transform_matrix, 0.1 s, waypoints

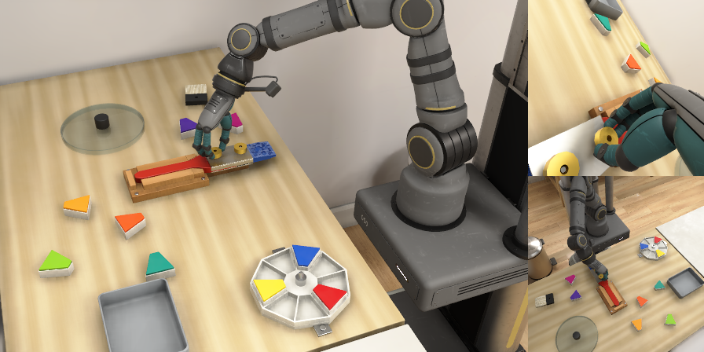R 452 -174 51, -1 0 -100, 91 42 -1, 18, tips 13 23 104, 18 53 105, 4 53 105. Base. Camera 733 853 843, -27 -73 -63, -94 35 0
matrix: -0.421 0.907 -0.007 0.452 0.907 0.421 -0.002 -0.174 0.001 -0.007 -1.000 0.051; gripper: 0.018; thumb: 0.013 0.023 0.104; index: 0.018 0.053 0.105; middle: 0.004 0.053 0.105
base: 0.000 0.000 0.000

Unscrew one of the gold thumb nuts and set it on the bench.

matrix: -0.760 0.650 0.001 0.452 0.650 0.760 0.003 -0.175 0.001 0.003 -1.000 0.052; gripper: 0.003; thumb: 0.013 0.038 0.100; index: 0.017 0.044 0.102; middle: 0.004 0.047 0.103
base: 0.000 0.000 -0.001
